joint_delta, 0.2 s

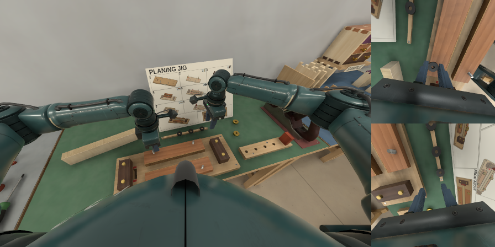R joints 79 30 -87 91 81 -87 -45, 487 -112 84, 0 1 -100, 96 27 0, 40. L joints 73 39 -83 121 75 -93 6, 363 117 90, 2 0 -100, -96 -26 -2, 25. Torso joints 435. Base. Head 0 49. Camera 107 0 510, 66 0 -75, 0 -100 0

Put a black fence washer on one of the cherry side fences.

R492438498417489513480500 L499506502518504495511476 B500500500
